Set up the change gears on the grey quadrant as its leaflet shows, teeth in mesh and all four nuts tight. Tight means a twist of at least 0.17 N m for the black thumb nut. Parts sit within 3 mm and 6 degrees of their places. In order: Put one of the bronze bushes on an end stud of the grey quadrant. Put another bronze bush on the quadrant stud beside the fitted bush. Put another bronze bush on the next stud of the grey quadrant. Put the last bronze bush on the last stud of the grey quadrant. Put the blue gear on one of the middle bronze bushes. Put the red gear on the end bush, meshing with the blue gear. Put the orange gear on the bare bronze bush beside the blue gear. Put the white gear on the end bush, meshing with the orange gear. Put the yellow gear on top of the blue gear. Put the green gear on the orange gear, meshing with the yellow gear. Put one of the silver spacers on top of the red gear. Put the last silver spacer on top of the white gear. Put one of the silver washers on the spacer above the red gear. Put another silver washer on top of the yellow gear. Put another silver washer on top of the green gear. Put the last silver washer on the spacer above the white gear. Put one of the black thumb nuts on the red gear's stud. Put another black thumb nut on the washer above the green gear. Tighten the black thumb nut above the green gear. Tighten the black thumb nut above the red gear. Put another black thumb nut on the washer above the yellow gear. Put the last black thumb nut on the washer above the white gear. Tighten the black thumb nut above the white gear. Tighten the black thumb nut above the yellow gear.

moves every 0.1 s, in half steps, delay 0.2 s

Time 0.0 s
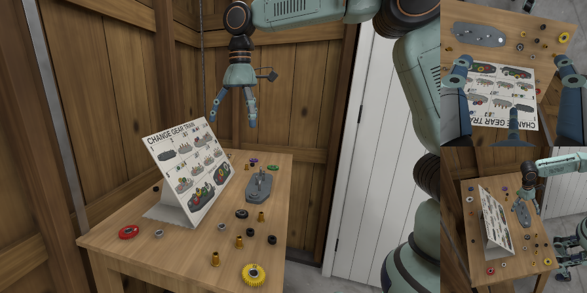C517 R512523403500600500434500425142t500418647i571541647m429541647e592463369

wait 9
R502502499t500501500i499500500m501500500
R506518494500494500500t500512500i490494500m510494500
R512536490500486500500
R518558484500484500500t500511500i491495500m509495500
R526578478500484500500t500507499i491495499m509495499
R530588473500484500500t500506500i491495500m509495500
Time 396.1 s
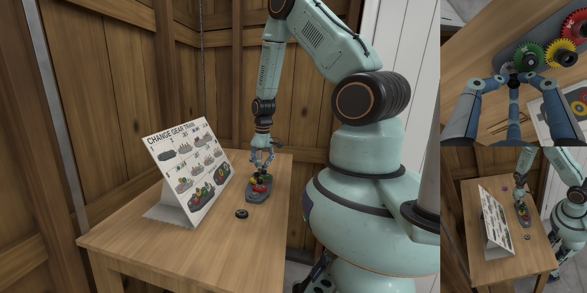C517 R541584459500600500400500506017t500484646i515508646m486509646e551440430

R500500500500612500500
R500500500500610500500
R500498500500610500500i485494493m512491493
R500500500500612500500
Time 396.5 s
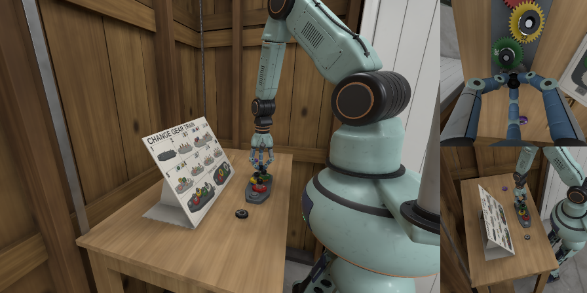C517 R541585459500600500438500578017t500483646i515508646m486509646e551440430

R500500500501610502500
R500498500501610502500
R500500500500612500500
R500500500500612500500
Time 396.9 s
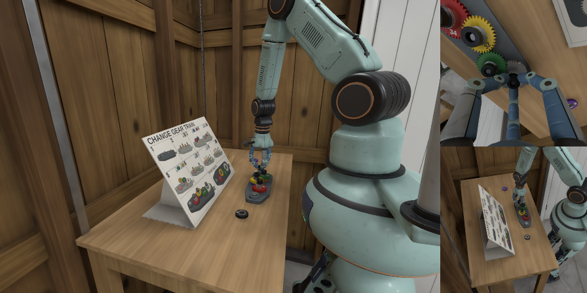C517 R541585459500600500505500600017t500483646i514508646m486508646e551440430

R500498500500612500500
R500500500500612500500
R500500500500610500500
R500500500500612500500
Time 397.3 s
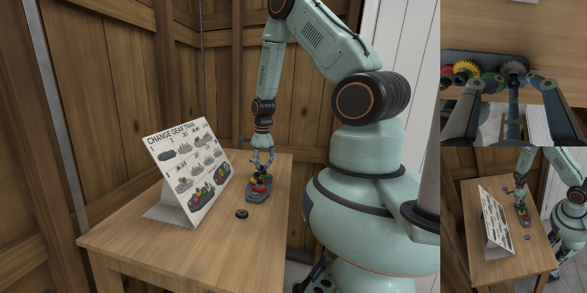C517 R541585459500600500584500555017t500483646i514508647m486508646e551440430

R500500500500612500500
R500500500500610500500
R500500500500610500500
R500500500500612500500
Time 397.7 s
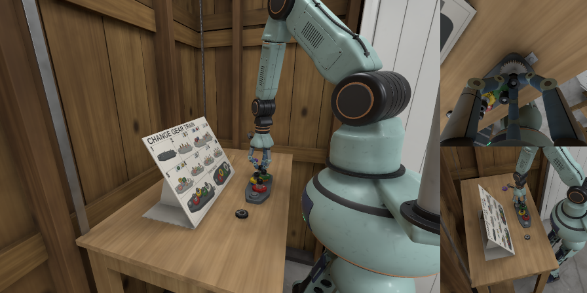C517 R541585459500600500599500485017t500483646i514508647m486508646e551440430

R500500500500600500500
R500500500500560500500
R500498500500520500500
Rt500508497i487495494m511493494
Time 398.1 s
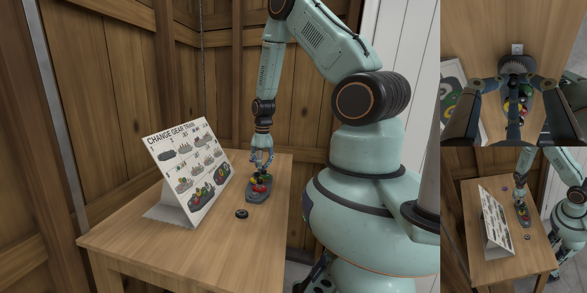C517 R541585459500600500554500416017t500483646i514508647m486508646e551440430

Rt500507497i489497495m509494495
Rt500505498i492498497m506496497
R498500501t500502499i498499499m502499499
Rt500499500i501500500m499500500
Rt500496500i503501500m497501500
Rt500495500i503502500m496501500
hold
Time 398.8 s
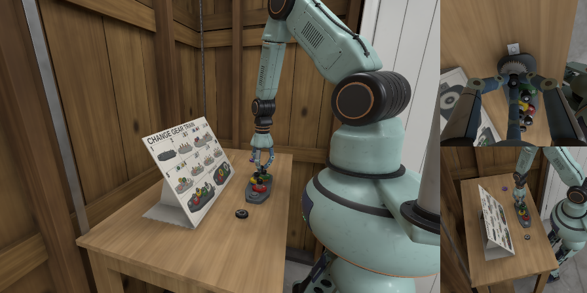C517 R541585459500600500551500414021t500482646i516509647m484510647e551440430

Rt500499500i502501500m498501500
Rm499501500
R500500500500490500500t500499500i501501500
R500500500500450500500t500499500
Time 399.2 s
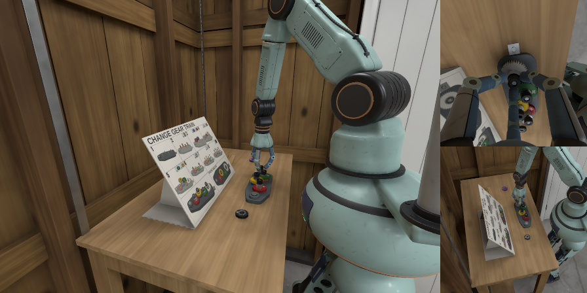C517 R541585459500600500551500414027t500478646i519511647m481510647e551440430

R500500500500410500500
R500500500500392500500
R500500500500390500500
R500500500500390500500
